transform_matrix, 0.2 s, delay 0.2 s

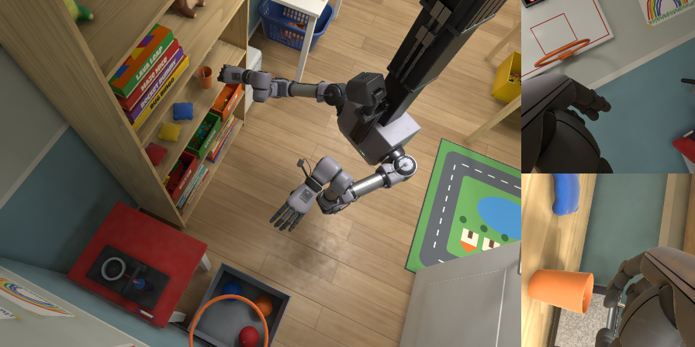R 409 -600 328, -17 -84 -52, 96 -26 11, 11, tips 16 28 109, 22 65 109, 5 44 74, -11 40 66, -27 38 59. L 626 127 481, 52 -2 -86, -80 -37 -47, 96, tips 15 12 123, 26 -105 124, 5 -106 125, -16 -106 122, -40 -102 103. Base. Camera 941 339 1639, -27 -30 -92, -83 56 6
right matrix: 0.227 0.959 -0.172 0.409 0.479 -0.264 -0.837 -0.600 -0.848 0.107 -0.519 0.328; gripper: 0.011; thumb: 0.016 0.028 0.109; index: 0.022 0.065 0.109; middle: 0.005 0.044 0.074; ring: -0.011 0.040 0.066; little: -0.027 0.038 0.059
left matrix: 0.304 -0.800 0.517 0.626 -0.929 -0.368 -0.023 0.127 0.209 -0.473 -0.856 0.481; gripper: 0.096; thumb: 0.015 0.012 0.123; index: 0.026 -0.105 0.124; middle: 0.005 -0.106 0.125; ring: -0.016 -0.106 0.122; little: -0.040 -0.102 0.103
base: 0.000 0.000 0.000

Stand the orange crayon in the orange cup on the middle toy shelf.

done
